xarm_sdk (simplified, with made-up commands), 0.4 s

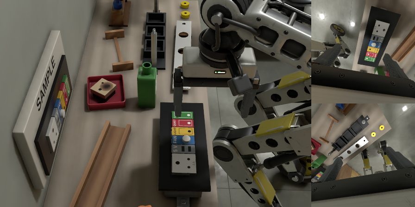R 396 78 265, 0 0 -100, 0 -100 0, 110. L 134 469 140, 0 0 -100, 89 46 0, 107. Base. Camera -1 932 627, 33 -62 -71, -88 -48 1
right.set_servo_cartesian([396.0, 77.5, 264.6, -180.0, 0.0, 0.0])
right.set_gripper_position(850)
left.set_servo_cartesian([133.8, 469.4, 139.9, -179.8, -0.1, 117.2])
left.set_gripper_position(824)
base.move(0.0, 0.0, 0.0)

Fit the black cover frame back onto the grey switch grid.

finish()
